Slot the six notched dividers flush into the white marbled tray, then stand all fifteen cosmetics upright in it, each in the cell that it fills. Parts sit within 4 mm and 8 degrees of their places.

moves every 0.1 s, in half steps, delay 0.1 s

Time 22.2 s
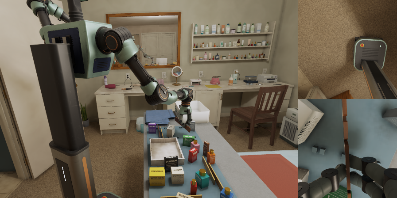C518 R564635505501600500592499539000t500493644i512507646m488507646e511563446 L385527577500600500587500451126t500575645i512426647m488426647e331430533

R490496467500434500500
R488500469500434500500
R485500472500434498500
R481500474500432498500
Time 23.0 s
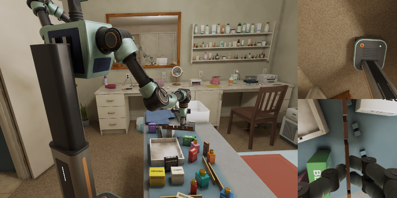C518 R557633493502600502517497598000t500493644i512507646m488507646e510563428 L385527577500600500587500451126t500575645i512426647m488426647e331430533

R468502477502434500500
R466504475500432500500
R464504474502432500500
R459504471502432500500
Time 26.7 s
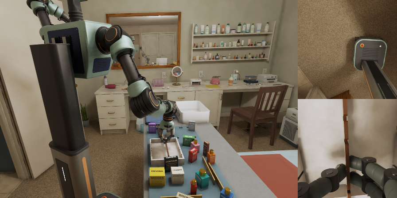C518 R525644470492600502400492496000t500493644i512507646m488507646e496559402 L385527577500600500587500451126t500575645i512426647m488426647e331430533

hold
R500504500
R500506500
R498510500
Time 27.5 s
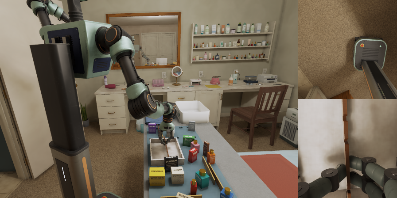C518 R525647470492600501400492496000t500493644i512507646m488507646e495561404 L385527577500600500587500451126t500575645i512426647m488426647e331430533

R498514498498500500500
R498512500
R498512500
R498510500
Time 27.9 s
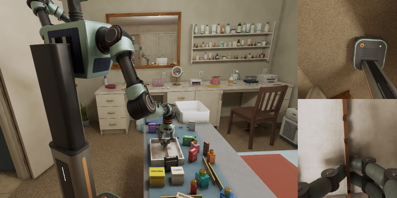C518 R525650470492600500400492496000t500493644i512507646m488507646e494562405 L385527577500600500587500451126t500575645i512426647m488426647e331430533

R498508498
R498506498498500500500
hold
hold
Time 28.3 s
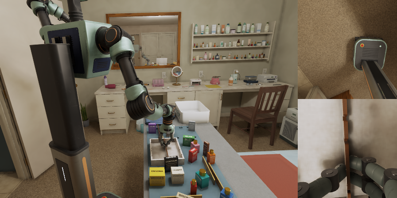C518 R525651470492600500400492496000t500493644i512507646m488507646e493563406 L385527577500600500587500451126t500575645i512426647m488426647e331430533

Rt500524486i500478488m500478488
R500504498t500511495i500490496m500490496
Rt500499500i500501500m500501500
Rt500498500i500502500m500502500
hold
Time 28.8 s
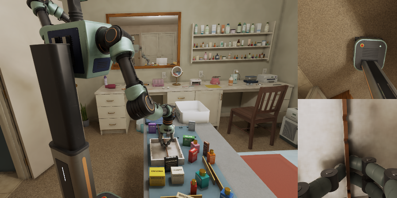C518 R525651470492600499400492496000t500491645i512508646m488508646e493563407 L385527577500600500587500451126t500575645i512426647m488426647e331430533

R498498500
R498482500
R500464500t500497500i500503500m500503500
R498454508t500497499
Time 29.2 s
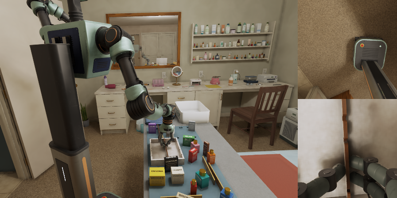C518 R525648470492600499400492496003t500490645i512510646m488510646e494562405 L385527577500600500587500451126t500575645i512426647m488426647e331430533

R496454520i500503500m500503500
R492462547500500498500t500498500i500502500m500502500
R491470576t500498501i500502500m500502500
R485478593500500498500
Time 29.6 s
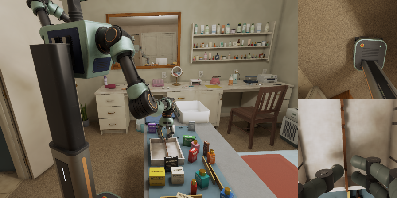C518 R525640475493600500400493496009t500487644i512513646m488513646e495562406 L385527576500600500587500451126t500575645i512426647m488426647e331430533

R485482601501500496500
R485488603501500496500
R485492605501500496500
R483496601499500496500
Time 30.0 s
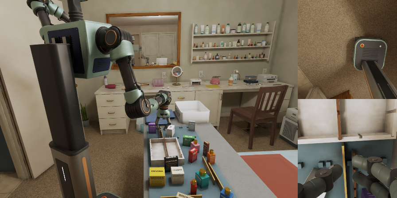C518 R522635497495600500400495496012t500485645i512514646m488514646e487572427 L385527577500600500587500451126t500575645i512426647m488426647e332430533

R483498601
R485500605501500496500
R485502601
R488500589501500496500
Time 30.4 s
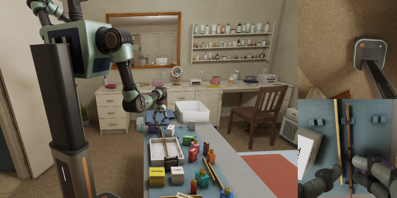C518 R519635519497600499400497496012t500485645i512514646m488514646e481574451 L385527577500600500587500451126t500575645i512426647m488426647e331430533

R490504567
R493524545
R497546524502500498500
R498552510
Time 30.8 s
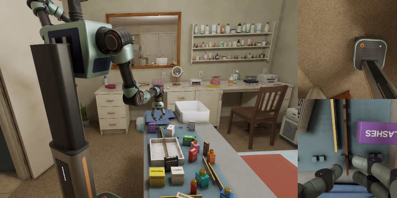C518 R517637536499600499400499496012t500485645i512514646m488514646e480570466 L385527577500600500587500451126t500575645i512426647m488426647e331430533

R500548502
R500530500
hold
hold
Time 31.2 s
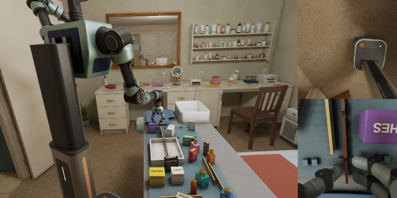C518 R517646537500600500400500496012t500485645i512514646m488514646e481569469 L385527577500600500587500451126t500575645i512426647m488426647e331430533

hold
R501488496t500503500i500496500m500496500
R501474496t500503499i500497499m500497499
R502454492t500513494i500490496m500490496
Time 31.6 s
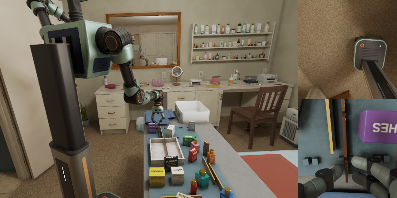C518 R517644537500600500400500496009t500487645i512513646m488512646e480570469 L385527577500600500587500451126t500575645i512426647m488426647e331430533

R503446484t500502499i500498499m500498499
R506460469t500509496i500492497m500492497
R510482451t500495504i500503503m500503503
R515498428t500501500i500499500m500499500
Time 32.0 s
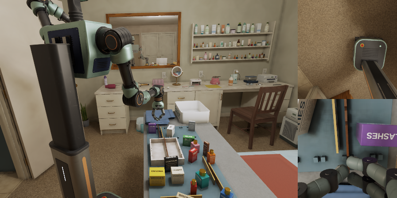C518 R518635533500600500400500496000t500495642i512506644m488506644e479571464 L385527577500600500587500451126t500575645i512426647m488426647e331430533

R519502406500502500500t500495503i500504502m500504502
R521504396
R522504394
R522508392i500501501
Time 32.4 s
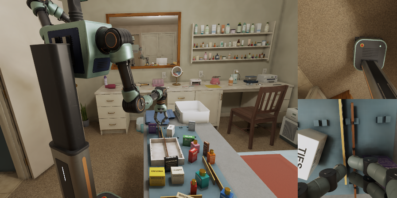C518 R522635513500600500400500497002t500490645i512509646m488509646e481574447 L385527577500600500587500451126t500575645i512426647m488426647e331430533

R521512396
R521518398
R519522406
R515526428
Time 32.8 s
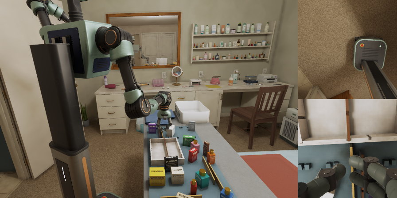C518 R526637491500600500400500497003t500490645i512510647m488510646e488571424 L385527577500600500587500451126t500575645i512426647m488426647e331430533

R508526453
R502518478
hold
hold
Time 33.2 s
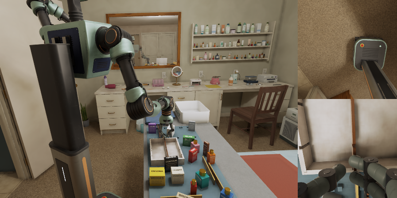C518 R528641482500600500400500497003t500489645i512510647m488510646e492567414 L385527576500600500587500451126t500575645i512426647m488426647e331430533

hold
hold
R498506498
R498512498
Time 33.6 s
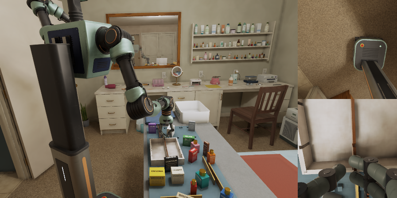C518 R528641483500600500400500497003t500489645i512510647m488510646e492567414 L385527577500600500587500451126t500575645i512426647m488426647e331430533

R500514500
R500512500
R498512500
R498514500500500498500
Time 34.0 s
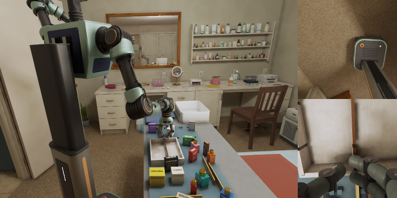C518 R528644483500600500400500497003t500489645i512510647m488510646e491567415 L385527577500600500587500451126t500575645i512426647m488426647e331430533

R498514500
R498512498
R500512498
hold
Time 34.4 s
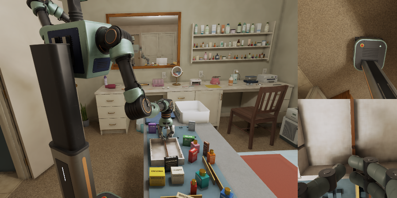C518 R527646483500600500400500497003t500489645i512509646m488510646e490568416 L385527577500600500587500451126t500575645i512426647m488426647e331430533

R500502498m500501501
hold
R502502498i500502501
hold
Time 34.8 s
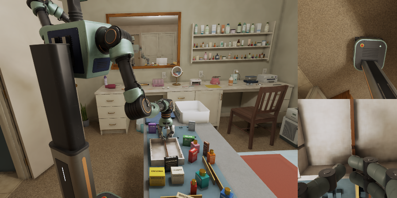C518 R528646483500600500400500497003t500489645i512510646m488510646e490568416 L385527577500600500587500451126t500575645i512426647m488426647e331430533

hold
hold
R501492496
R501480496
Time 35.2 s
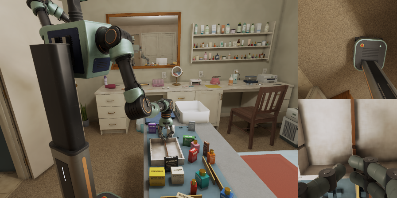C518 R528646483500600500400500497004t500489645i512510647m488510647e490568416 L385527577500600500587500451126t500575645i512426647m488426647e331430533

R500474498
R498476498500500502500i500499500
R498486498
R498496498
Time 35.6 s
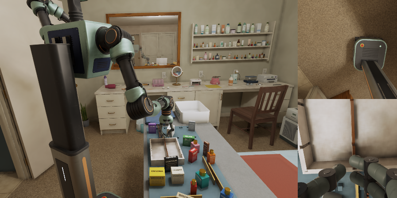C518 R528640483500600500400500497004t500489645i512510647m488510647e492567413 L385527577500600500587500451126t500575645i512426647m488426647e331430533

hold
hold
R498494508t500495501i500504500m500504500
R496486522
R490482549t500496500i500504500
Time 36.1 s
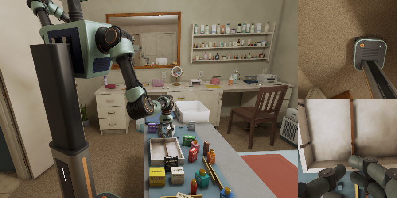C518 R528640483500600500400500497005t500489645i512510647m488511647e492567414 L385527577500600500587500451126t500575645i512426647m488426647e331430533

R485482574
R482486590
R480490598
R477494601
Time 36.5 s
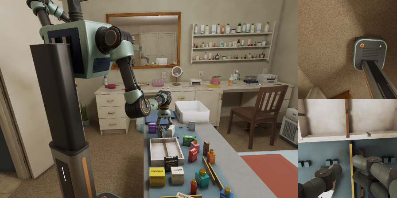C518 R525636498499600500400499497012t500485645i512514647m488514647e487572428 L385527576500600500587500451126t500575645i512426647m488426647e331430533

R477496601
R479498602
R479500600500500498500
R483502584
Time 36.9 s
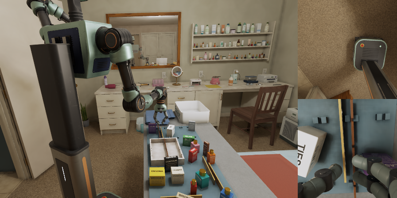C518 R521635520499600500400499497013t500485645i512514647m488514647e481574451 L385527577500600500587500451126t500575645i512426647m488426647e331430533

R486506569
R491526545
R495546524
R498552508
